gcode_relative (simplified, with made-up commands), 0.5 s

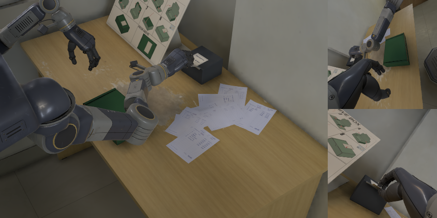R 776 -35 84, 79 -9 -61, 61 -7 79, 0, tips 15 42 123, 23 54 125, 6 54 125, -10 40 61, -21 39 55. L 462 184 138, -3 6 -100, -39 92 7, 50, tips 15 -14 124, 24 -79 125, 6 -79 125, -10 -40 66, -21 -39 60. Base. Camera -266 -884 1060, 54 51 -67, 68 -73 0

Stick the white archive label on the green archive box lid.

T1 G91 G1 X16.0 Y-1.7 Z37.2
T1 M100 (ring) 0.1 0.4 -2.4
T1 M100 (little) -0.6 1.1 -2.4
T2 G91 G1 X0.0 Y0.0 Z0.0 A0.0 B0.0 C0.0 S50.2
